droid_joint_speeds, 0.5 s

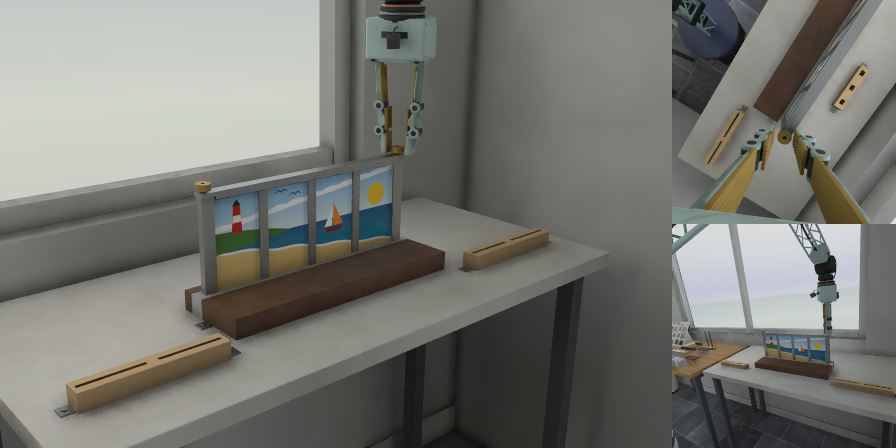R joints 14 46 85 0 49 -130, 885 -219 245, 0 0 -100, 91 42 0, 37. Torso joints 219. Base. Camera -198 885 567, 72 -62 -31, -65 -76 1

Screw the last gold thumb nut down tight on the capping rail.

[0.00, 0.00, 0.00, 0.00, 0.00, -0.04, 1.00, 0.000, 0.000, 0.000, 0.000]
